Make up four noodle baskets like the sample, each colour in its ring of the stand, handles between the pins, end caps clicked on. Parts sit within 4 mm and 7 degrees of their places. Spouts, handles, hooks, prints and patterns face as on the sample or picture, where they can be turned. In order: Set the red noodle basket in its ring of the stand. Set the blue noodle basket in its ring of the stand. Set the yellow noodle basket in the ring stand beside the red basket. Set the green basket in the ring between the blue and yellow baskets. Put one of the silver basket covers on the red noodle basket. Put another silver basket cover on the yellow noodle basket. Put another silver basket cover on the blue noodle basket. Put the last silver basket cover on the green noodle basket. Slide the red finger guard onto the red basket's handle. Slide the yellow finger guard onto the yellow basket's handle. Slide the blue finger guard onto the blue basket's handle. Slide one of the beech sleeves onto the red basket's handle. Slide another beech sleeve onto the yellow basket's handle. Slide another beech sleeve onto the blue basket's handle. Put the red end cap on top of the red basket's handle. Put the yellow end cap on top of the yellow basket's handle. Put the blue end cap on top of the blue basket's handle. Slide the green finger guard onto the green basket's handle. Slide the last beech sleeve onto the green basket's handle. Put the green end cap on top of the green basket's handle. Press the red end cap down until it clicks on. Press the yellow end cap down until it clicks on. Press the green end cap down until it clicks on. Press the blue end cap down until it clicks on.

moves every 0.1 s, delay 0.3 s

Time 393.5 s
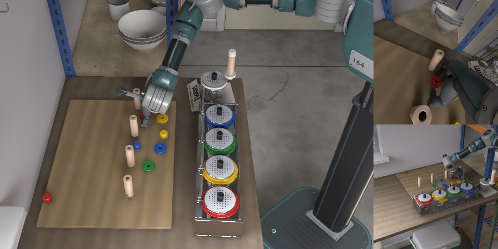C547 R468758501475597502510500599029t516517607i516578608m506543574r490540566l479539560e516664529

Rt501512500i501489500
Ri501488500
hold
Rt499497499i500499499l500500499
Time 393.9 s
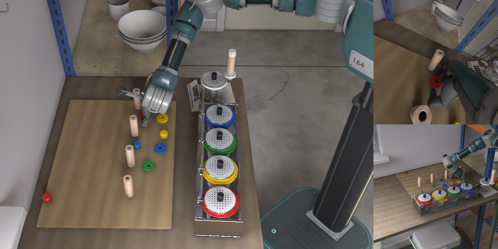C547 R468758501475597502510500599021t517522607i517572608m506543574r490540566l479539560e516664529

Rt500499498i501498498m500500497r500500497l500500498
R501495500l501500497
R502484500t501504499i501496499m500500497r500500497
R501468500m500500497r500500497l501501497
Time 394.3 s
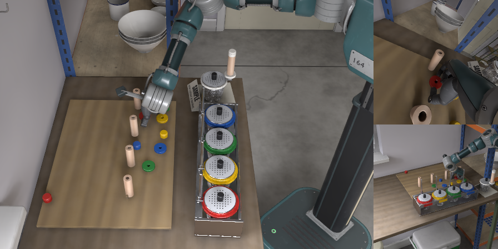C547 R468758501475597502510500599020t516521606i517570608m506543573r490540565l479539559e516664529

R502455500t500502500i500497500m500500497r500500497
R500448493500499500500m500500497r500501498e501479509
R497449482500497500500l500501499e499481499
R495457468501494500500i500497499e496484485
